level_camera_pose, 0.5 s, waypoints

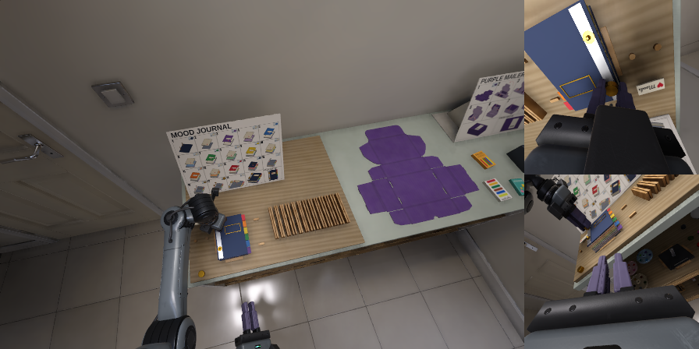R -46 819 -52, -21 26 94, 87 48 6, 13. L -174 814 209, 0 100 -1, -94 0 33, 22. Base. Head 0 62. Camera 1689, 0 88 47, 100 0 0
R489705237479526594587548506013 L457703302500600499406500533022 B500500500 E500500

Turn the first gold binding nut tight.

L457704302500600499405501531033
